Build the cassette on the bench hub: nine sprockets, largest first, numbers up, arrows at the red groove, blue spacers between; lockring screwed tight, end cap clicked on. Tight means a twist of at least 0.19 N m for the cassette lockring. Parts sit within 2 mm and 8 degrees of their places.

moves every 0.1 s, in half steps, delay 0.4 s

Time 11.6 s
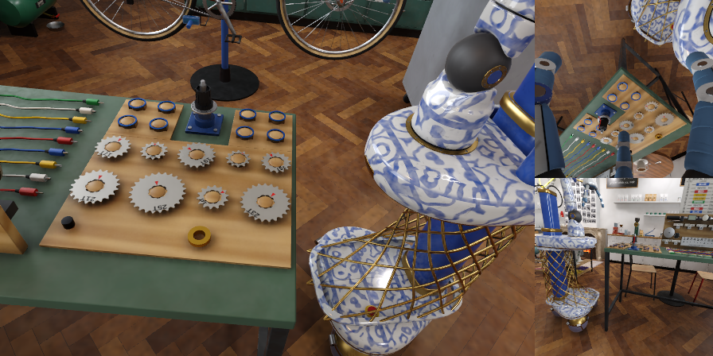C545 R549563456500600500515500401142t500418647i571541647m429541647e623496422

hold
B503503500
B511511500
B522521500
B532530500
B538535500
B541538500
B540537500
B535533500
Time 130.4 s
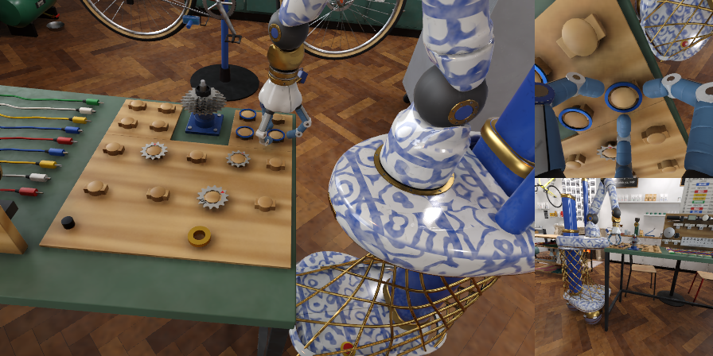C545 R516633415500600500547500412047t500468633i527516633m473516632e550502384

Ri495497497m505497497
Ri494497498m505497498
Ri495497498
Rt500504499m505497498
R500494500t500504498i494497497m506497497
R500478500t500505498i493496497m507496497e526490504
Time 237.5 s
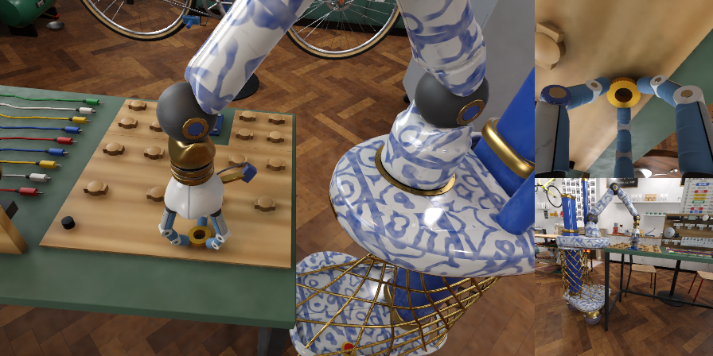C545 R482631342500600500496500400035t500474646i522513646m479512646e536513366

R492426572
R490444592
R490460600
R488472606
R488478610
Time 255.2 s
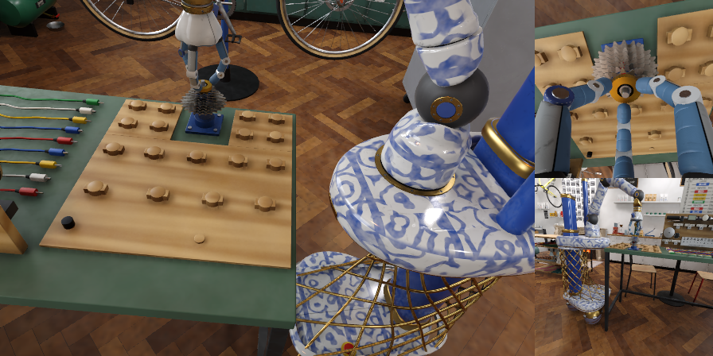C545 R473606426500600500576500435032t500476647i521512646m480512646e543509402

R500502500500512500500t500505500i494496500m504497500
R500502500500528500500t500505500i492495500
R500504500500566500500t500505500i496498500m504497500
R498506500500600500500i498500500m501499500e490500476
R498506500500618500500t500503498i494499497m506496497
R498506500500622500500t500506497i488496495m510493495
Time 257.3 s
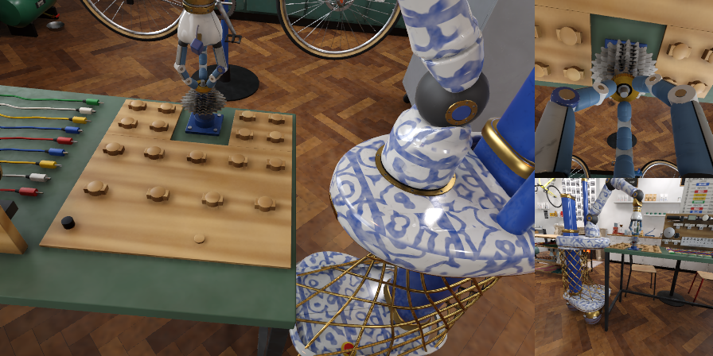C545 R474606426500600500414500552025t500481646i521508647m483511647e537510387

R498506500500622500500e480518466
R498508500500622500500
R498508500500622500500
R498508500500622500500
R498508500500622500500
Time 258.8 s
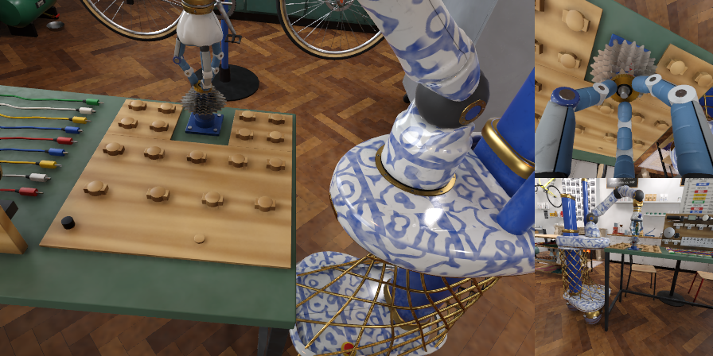C545 R474606426500600500599500485024t500482646i520508646m483512647e526521368

R500502500500408502500t500494500i500503500m498500500
R500502500500388500500i501503500m498501500e514482522
R498500500500384500500t500495501i503502501
R498500500500384502500t500498501m498503501
R500500502500384502500
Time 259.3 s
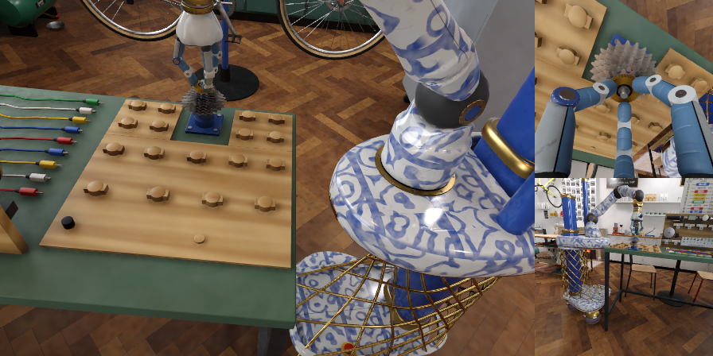C545 R474606426500600500600500501025t500482646i519509646m481511647e527520369

R500500500500384500500m499502500
R500498500500384500500t500501500i500499500
R500498500500386500500m500499500
R500498502500386500500m501499500
R500500500498386500500
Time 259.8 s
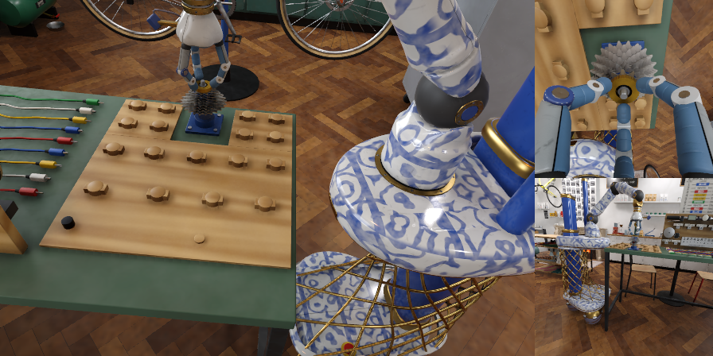C545 R474606426500600500549500587033t500475647i521513647m479513647e531515376

R500500500498384500500
R500500500500384500500
R500498500500384502500
R500500500500386500500
R500500500500386500500e506498516
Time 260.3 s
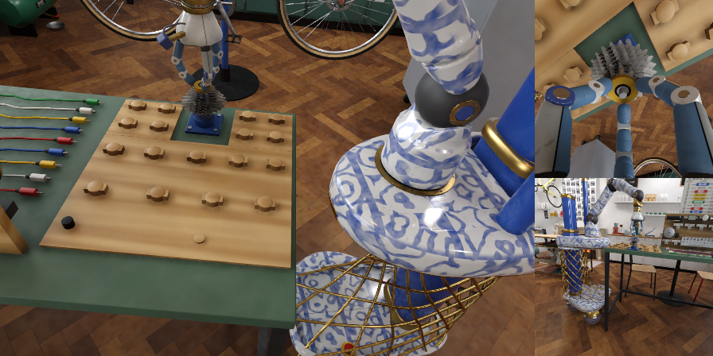C545 R474606426500600500448500585032t500476647i521512647m479512647e535511384

R500500500500384500500
R500502500500392500500
R500502502500432500500
hold
R500500500500496500500
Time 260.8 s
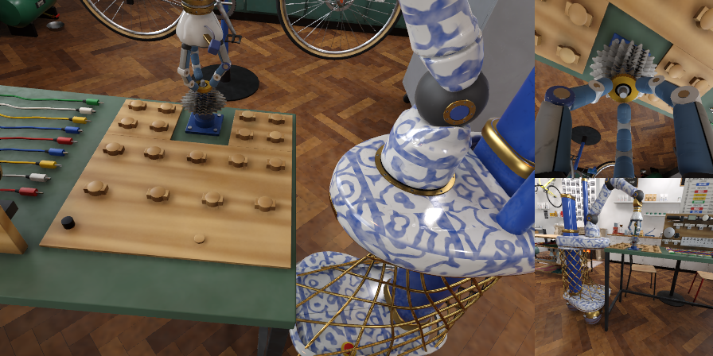C545 R474606426500600500400500496032t500476647i521512647m479512647e538510390

Ri499500500
R500502500
Rt500499500
hold
R500500500500506500500t500505500m504497500
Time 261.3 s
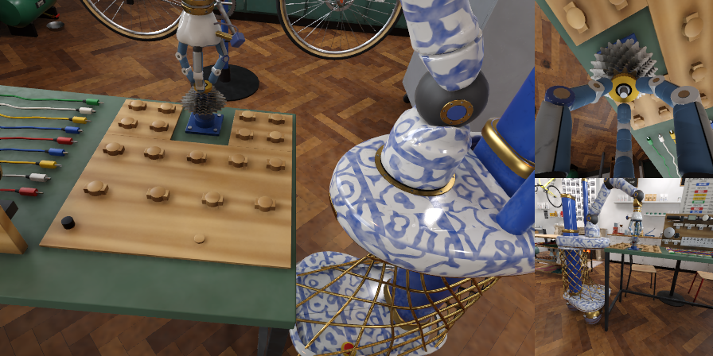C545 R474606426500600500415500447032t500476647i521512647m479512647e539509392

R500502500500518500500t500501500
R500504500500544500500m505497500
R500506500500576500500t500505498i493496497m506497497
R500506498498598500500t500507497i491495496m506495496
R502506498498606500500
R502508500500608498500t500505498i492496497m506495497
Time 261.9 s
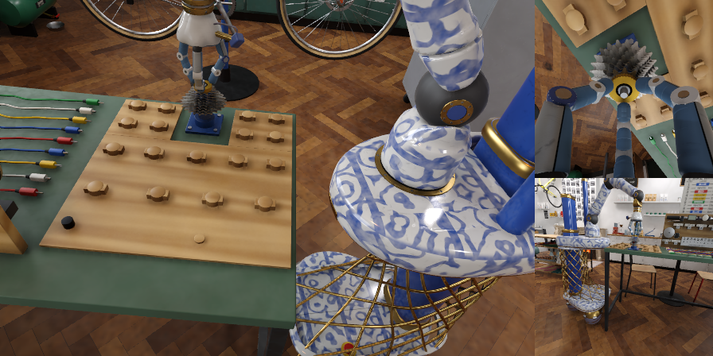C545 R474606427500600500412500452029t500478647i521512647m481511647e539509392

R500508498500608498500t500506498i492495497m508494497
R500508498500610500500t500507498i491494496m509494496
R500508498500608500500t500508497i490494495m510493495e484510472
R500508498498598498500t500509497i489493495m512493495
R500508498498580500500t500509496i488492494m513492494
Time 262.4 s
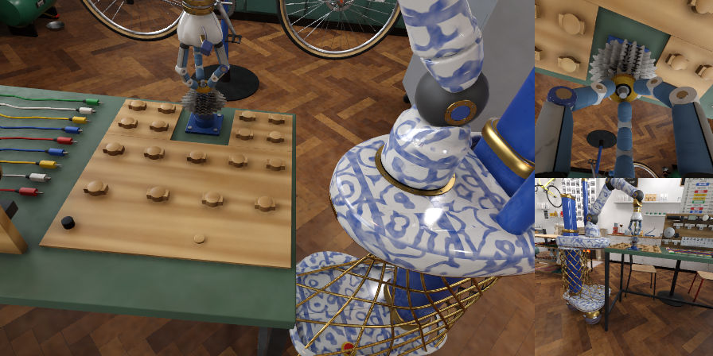C545 R474607427500600500406500533025t500480645i518511646m483511646e537510388

R500508498500566500500t500510496i487492494m514492493
R500508498500560500500t500511495i486491493m515491492
R498508498500560498500t500512495i485491492m516490492
R498508498500560498500t500513494i484490491m517490491
R498508498500560500500t500514494i483489491m518489490
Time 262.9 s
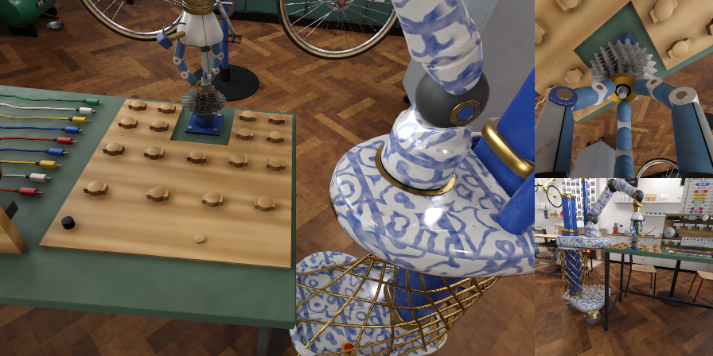C545 R474606427500600500466500594024t500480646i517511646m483510646e534512382

R500508498500560500500t500514493i482488490m519489489
R498508498500560500500t500515493i482488489m520488488
R498508498500560500500t500516492i480487488m521488487
R498508498500560500500t500517492m522487487
R498508498500560500500t500518491i478486486m523486486
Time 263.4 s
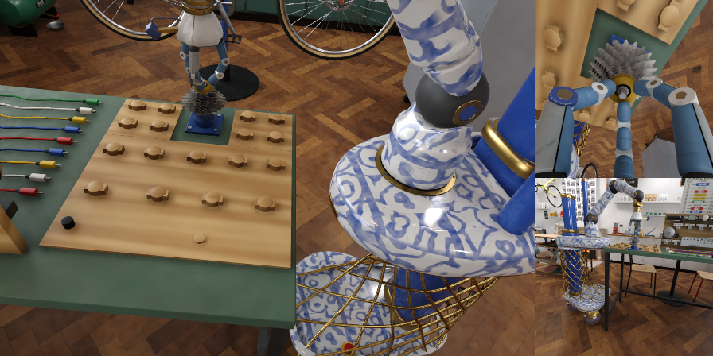C545 R474606427500600500515500599024t500481646i517511646m482510646e532514379

R496508498500552500500
R496510500498538500500t500519490i475487484m524483484e488512486
R496510500498528500500
R498510500500522500500
R498510498500522500500
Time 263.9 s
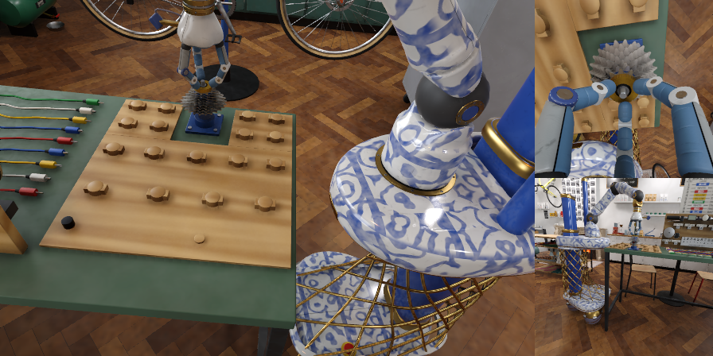C545 R474606426500600501567499574025t500481646i519510646m484513646e531515375

R498508498500522500500
R496508500500520500500
R498508500500520500500
R498508500500522500500
R498508500500522500500
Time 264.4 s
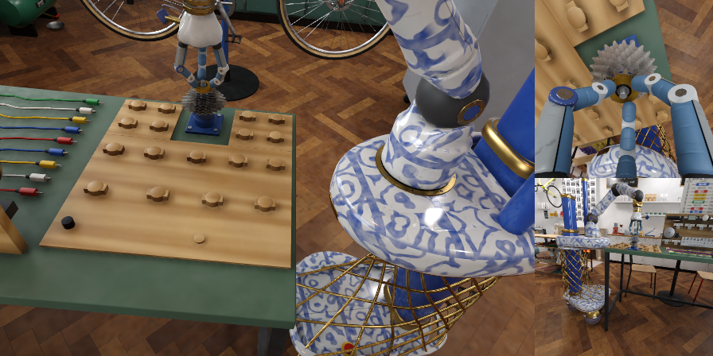C545 R474606426500600500584500554026t500481645i521506646m486517646e529517373

R498508500500522500500
R498500500500494500500
hold
hold
hold
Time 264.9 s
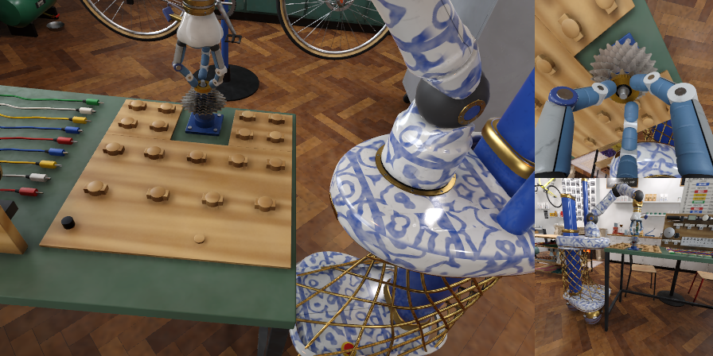C545 R474606426500600500592500538026t500481645i521504645m488519645e528518371

hold
Rt500517491i476490486m522482484
Rt500508496i486496493m512489492
Rt500494500i501504499m497498498
Rt500488501i508509501m489502500
Rt500486502i510510502m488502501
R500498500i507508502m488499502
Rt500497501i502504501m494497501
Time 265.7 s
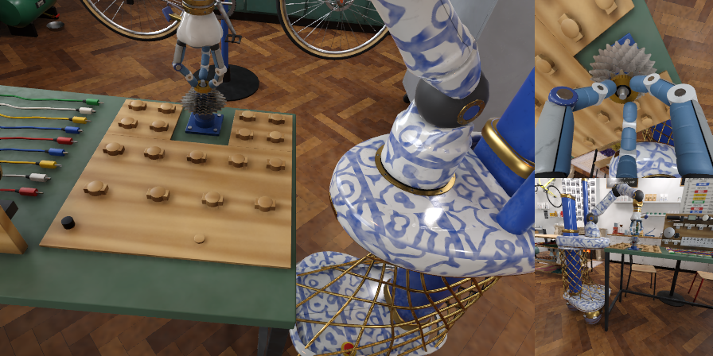C545 R474606427500600500591500540025t500481645i520505645m486518646e528518372

hold
R496494494t500501500m500499500
R488480482
R478472464500496500500
R468478446500486500500
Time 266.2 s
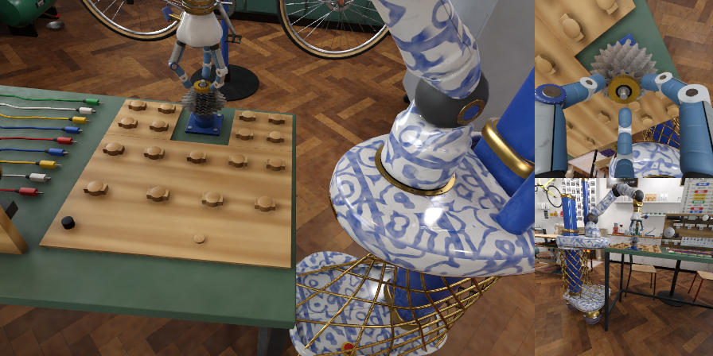C545 R474606426500600500591500541048t500468647i528515647m473517647e529518372

R462488434500470500500
R460498432500446500500
R462500434500426500500
R462502438500412500500
R462502438498404500500
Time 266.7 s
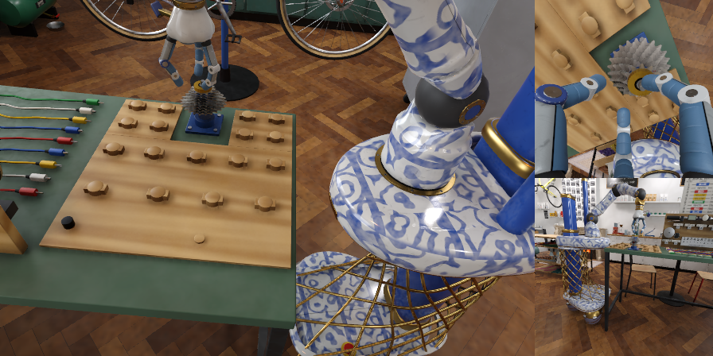C545 R469602419500600500589500545047t500468647i527516647m473515647e530517369

R462504438498396502500
R464504438498392502500
R464504438500388502500
R462504438500386502500e484516498
R462506436498384502500
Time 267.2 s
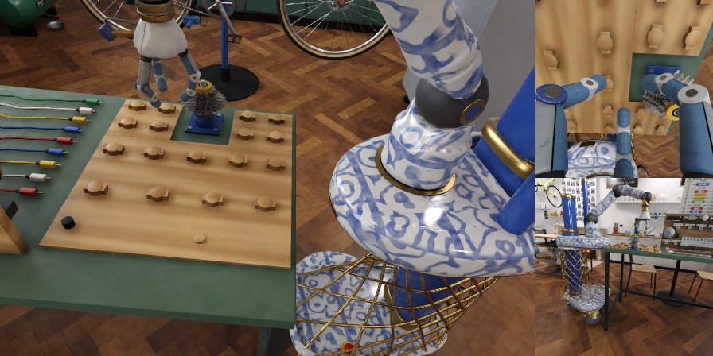C545 R459602402500600501541499591047t500468647i527516647m473516647e529518367

R462506436498386500500
R462508440500388500500
R462510438500390502500
R464510438498396502500
R464512438498402502500
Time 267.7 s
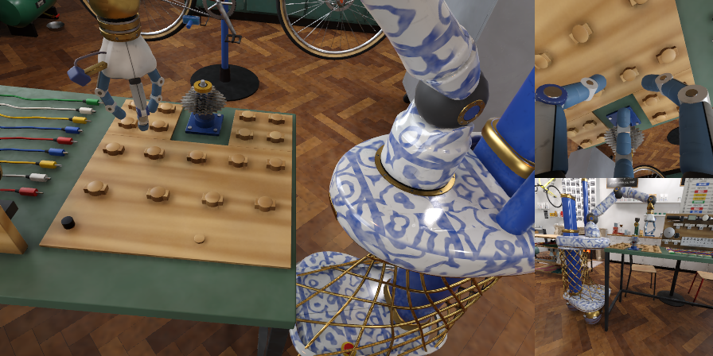C545 R449603385500600500442500582047t500468647i527516647m473516647e526521367

R462514440500410502500
R462516438500422500500
R462520436498444500500
R462530436498464502500
R460542436
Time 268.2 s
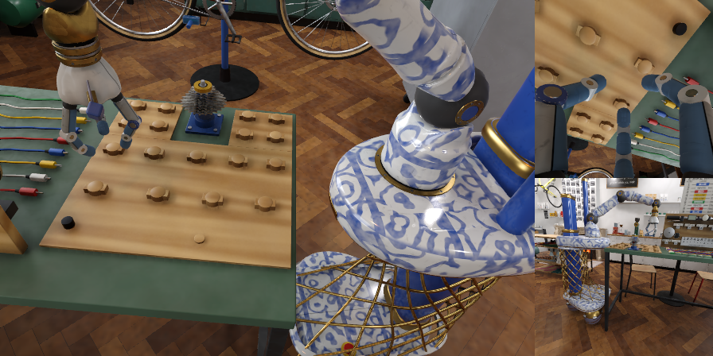C545 R439606369500600500400500497047t500468647i527516647m473516647e519529368

R462548440
R474550458
R486544478
R494524492
hold
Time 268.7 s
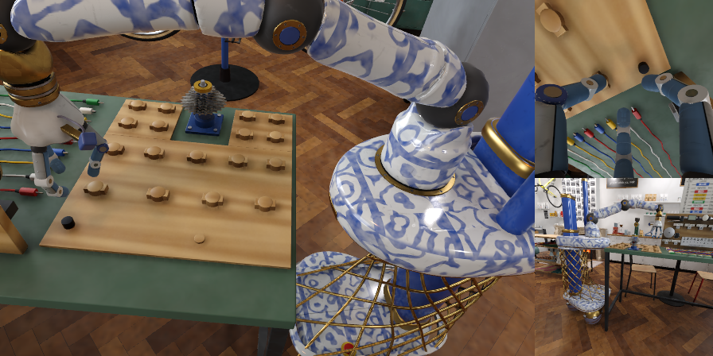C545 R429611354500600500412500453047t500468647i527516647m473516647e509548364

hold
R500502500t500501500i499499500
R498514500t500503499i497498499m502499499
R498528500t500509497i489493496m510494496
R498540500t500502500i498499500m502499500
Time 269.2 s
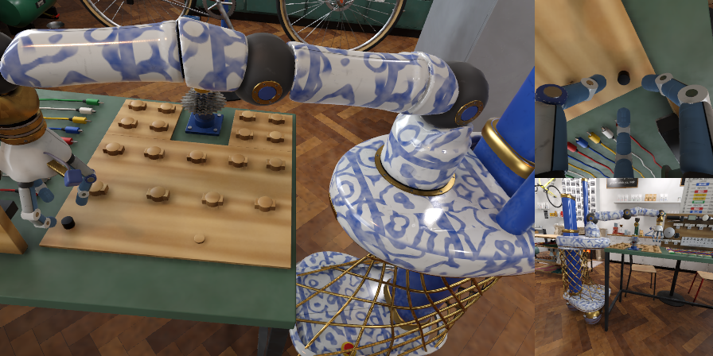C545 R425621346500600500412500453047t500468647i527516647m473516647e504564363

R500540500t500506498i492495497m508496497
R500532500t500498502i504502502m498502502
R500516500t500498501
R500506500500500500500m496502502
hold
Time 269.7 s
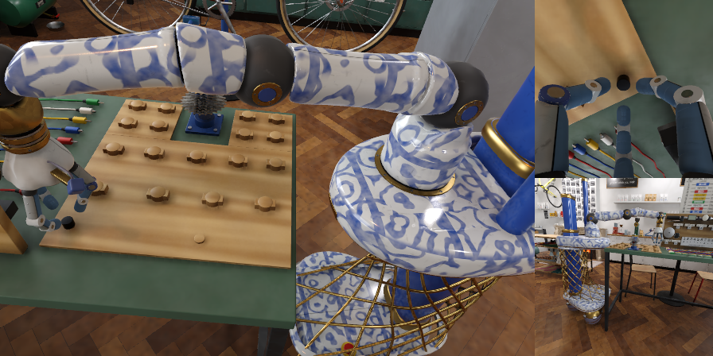C545 R424627346500600500412500453034t500474645i521512645m478512645e504565362

hold
hold
Rt500506500i495497500m504497500
Rt500511500i490494500m509495500
Rt500512500i489494500m510494500
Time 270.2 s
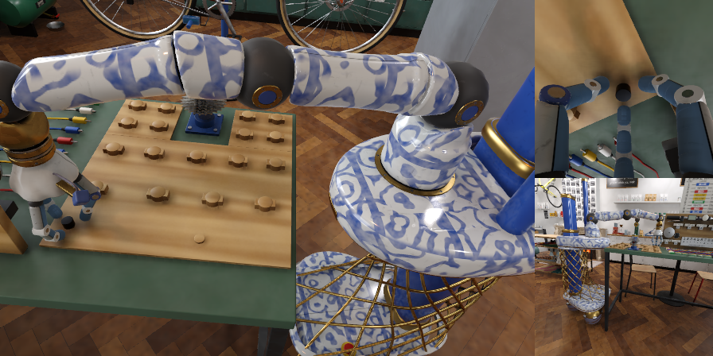C545 R424631346500600500412500453039t500472647i524514647m476514646e504565362

R500500500t500511500i490494500m510494500
Rt500503499i496497498m504498499
Rt500505497i492495495m507496496
Rt500509495i487493492m512493493
Rt500510495i487493493m513493493
R500490502
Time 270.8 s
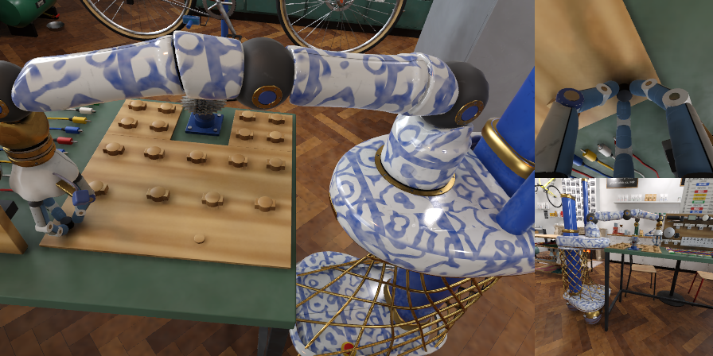C545 R424631346500600500412500453016t500485647i514508648m485508647e504565362

R500472502
R502446502500498500500
R504422506
R510418518500494500500
R520436534500486500500
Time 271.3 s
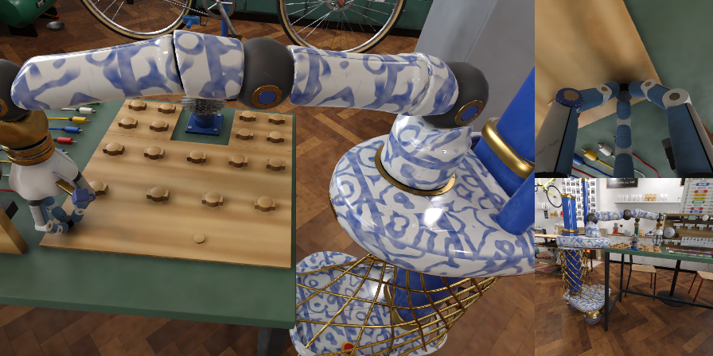C545 R424631346500600500412500453014t500486646i513507646m486507646e504565362

R530448544500480500500
R538456556500476500500
R546460572502470498500
R554466586502462498500e548410530
R556474590500458500500e550420534
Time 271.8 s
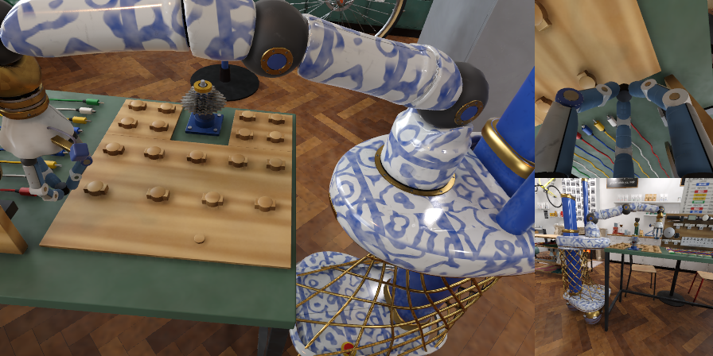C545 R427613351499600499415499447014t500486646i513507646m486507646e507553364

R556480592500458500500e548432540
R556484594502456498500
R556488592502456498500
R556490592502456500500
R556492592502458500500
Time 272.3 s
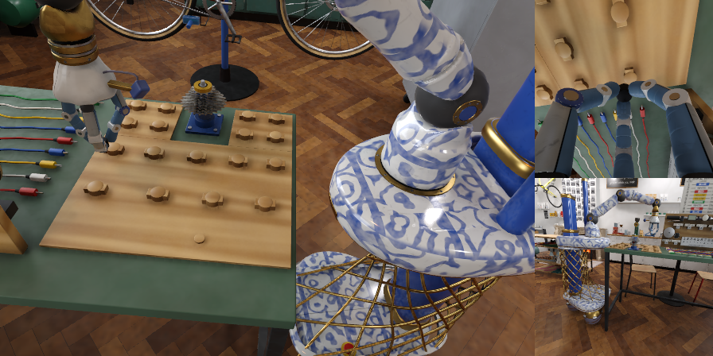C545 R440604372499600499436499423014t500486646i513507646m486507646e519528371

R556494594502460498500
R556496594502462498500
R556498594500466498500
R556498592500472500500
R552500588502482500500
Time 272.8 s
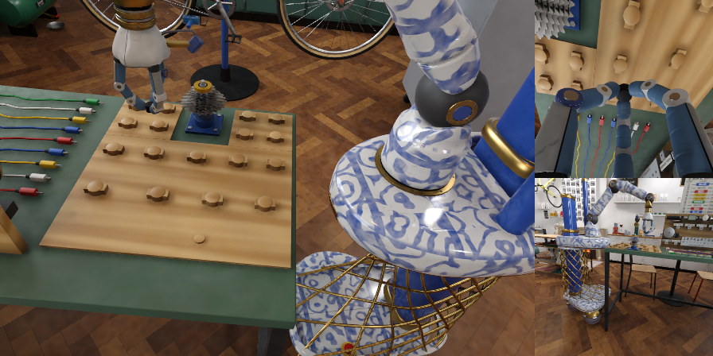C545 R454601394499600500467499405014t500486646i513507646m486507646e531514383

R546500576502492498500
R534500556
R520500534
R508500514500500500500
hold
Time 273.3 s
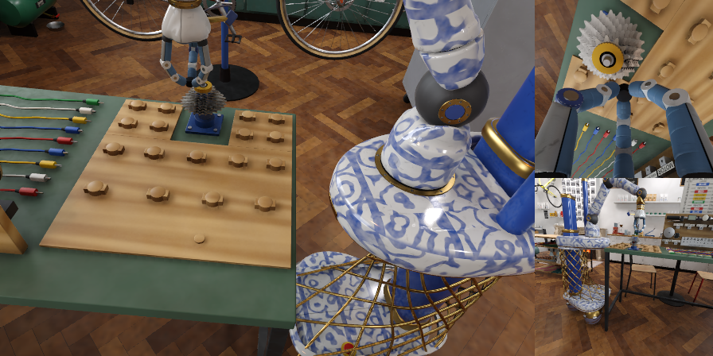C545 R470601420499600500495500400014t500486646i513507646m486507646e541509393

hold
hold
R494502496508500486500i489492494m512493493
R490504494516500472500
R486508494520500466500
R492510496518500468500
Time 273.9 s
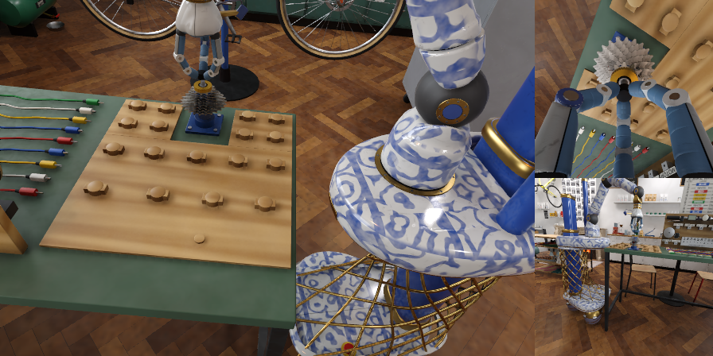C545 R474601426500600500496500400014t500486646i513507646m486507646e543508396

R500508500510500480500
R508506504502500494500
R510502506494500512500
R508502504486500526500
R508504504482500534500
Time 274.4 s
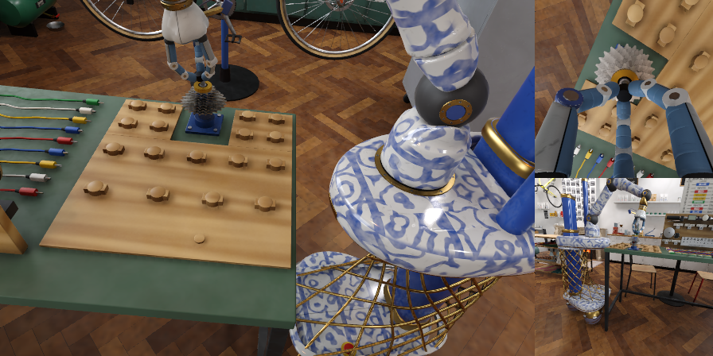C545 R472602426521597511497512401014t500486646i513507646m487507646e532515393

R506504504482500532500
R504502502490500520500
hold
hold
R500500500498500502500t500507496i490495495m508495495
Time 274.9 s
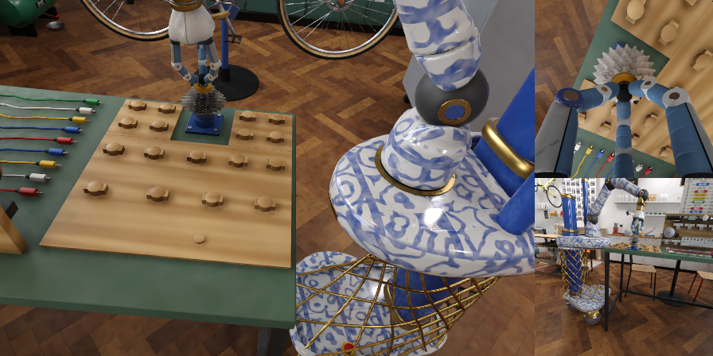C545 R474604426509599505496505400014t500486646i514507646m487507645e538511395

Rt500502499i497498499m503498499
R500500500500500500500t500499500i501500500m499500500
Rt500499500i501501500m499501500
Rt500498500i502501500m499501500
Rt500498500m498501500
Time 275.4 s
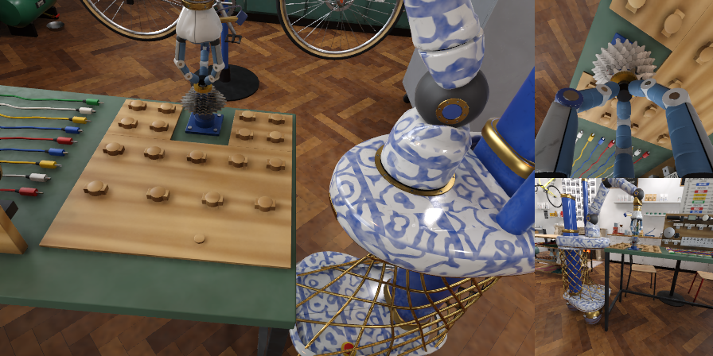C545 R474604426500600500496500400014t500485646i514507646m487507645e542508396

Rt500494500i505503500m495503500
Rt500494500i505504500m495503500
hold
Rt500497501m497502501
R500498500
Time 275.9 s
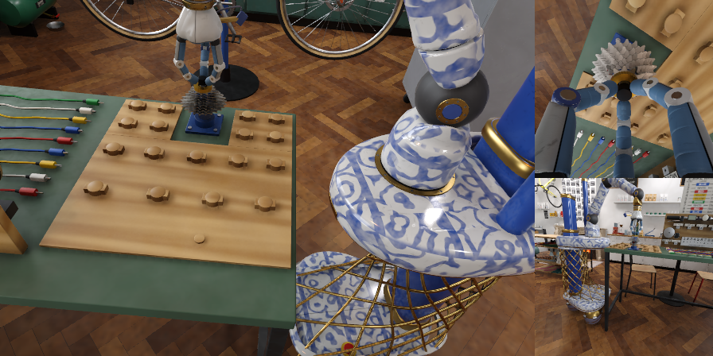C545 R474604426500600500496500400019t500483646i516508647m485509646e542508396

R500494500t500499500
R500488500
R500484500
R500484500
R500490500
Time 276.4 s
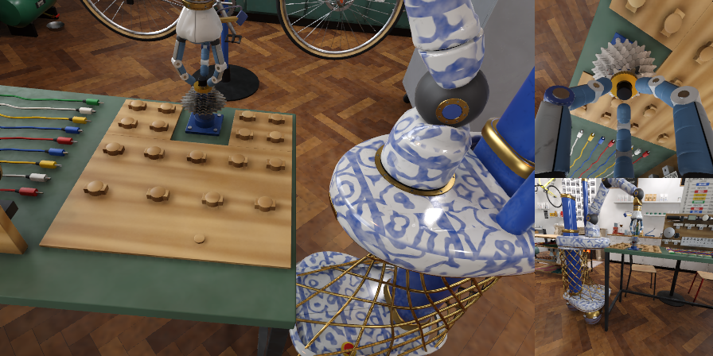C545 R474604426500600500496500400032t500476647i521512647m479512647e542508396

hold
R498498500
hold
Rt500502500i497498500m503498500
Rt500504500i495497500m505497500
